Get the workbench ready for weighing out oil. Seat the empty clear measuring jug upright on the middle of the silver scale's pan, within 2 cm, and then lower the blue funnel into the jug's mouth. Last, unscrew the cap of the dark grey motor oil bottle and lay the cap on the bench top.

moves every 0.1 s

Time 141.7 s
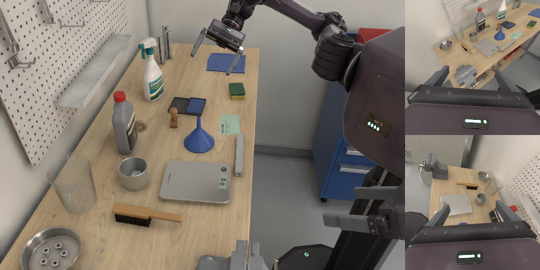C540 R506626479455554429412463528110e607618524 L561620343434555551571524566110e668619289

R502499500 L502499500
R502502500 L502502500
R501508500e499509500 L501508500e500509500
R501515500e499517500 L501516500e499518500
R501522500e500521500 L501522500e501522500
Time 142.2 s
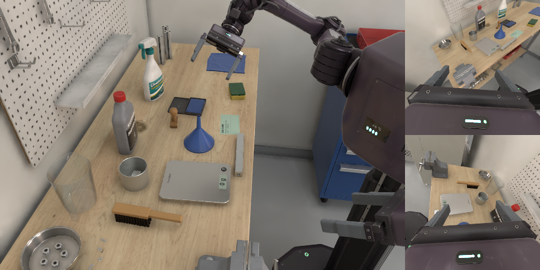C540 R506631479455554429412463529110e607622524 L561625343434555551571524566110e668623289

R501525500e501522500 L501525500e502522501
R502523500e501521500 L502523500e502522501
R502519500e500520500 L502519500e500520500
R502519500e500520500 L502519500e500520500
R501519500e499520500 L502519500e500520500
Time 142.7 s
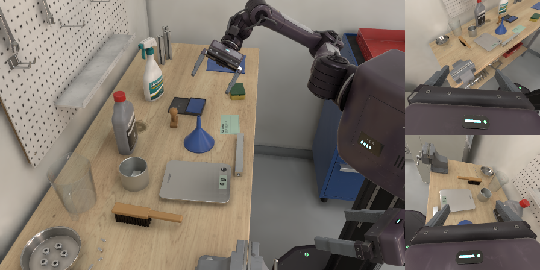C540 R506644479455554429412463528110e608633524 L561638343434555551571524566110e669635290

R501517500e499519500 L501518500e500519500
R501513500e498517501 L501514500e497518499
R502506500e498512501 Le496512499
hold
hold
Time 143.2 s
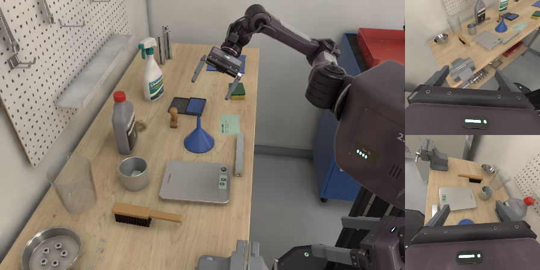C540 R506648479455554429412463528110e607641524 L560642343434555551571524566110e668642289

hold
hold
R490499493500500499460
R478498485499499498460
R467499478499499496460
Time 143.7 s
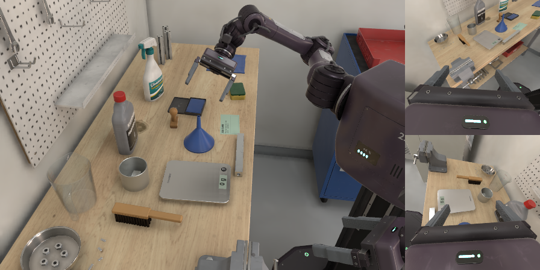C540 R499648475457555428410466528110e602639526 L561642343434555551571524566110e668642289

R459498474499499495500e450489506
R456498471499499495500e445489502
R456498471500499496460e444488498
R457498471500500496461
R457499470499500496500 L503500500
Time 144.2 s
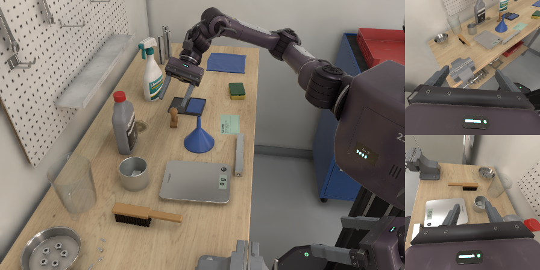C540 R474648459464558427407475526053e573632526 L560642343434556551571524566110e668642289

R457501470500501495500
R456503470500501495500
R456504469500502495500
R457506470501503495500
R458508470502504496500
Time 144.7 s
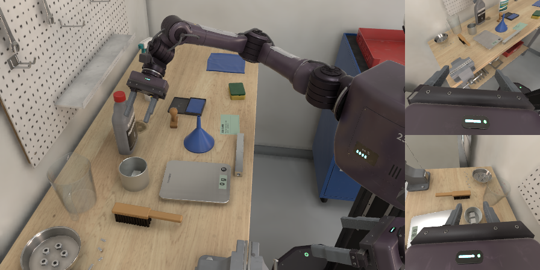C540 R449651442468562428405485529050e544627514 L560642343434556551571524566110e668642289

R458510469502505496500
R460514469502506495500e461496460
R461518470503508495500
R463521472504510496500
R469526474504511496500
